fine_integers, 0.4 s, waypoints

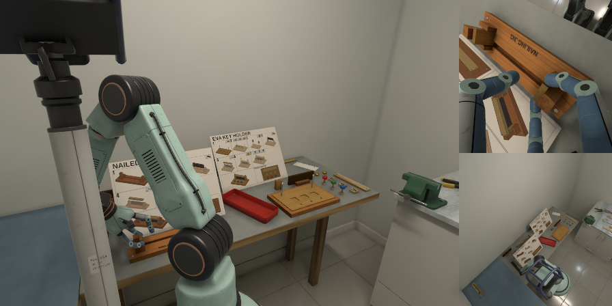R 280 108 63, 3 -57 -82, 8 82 -57, 40, tips 0 -34 146, 20 11 147, -24 14 148. Base. Camera -481 149 634, 84 -41 -35, -44 -90 0
28014,10811,6256,992,29516,-9198,4039,0,-3376,14640,2044,1141,14654,-2366,1385,14782,0,0,0

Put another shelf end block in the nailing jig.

28008,10743,6256,976,29543,-9000,4994,0,-3618,14644,2431,1388,14671,-2763,1636,14800,-8,-2,0
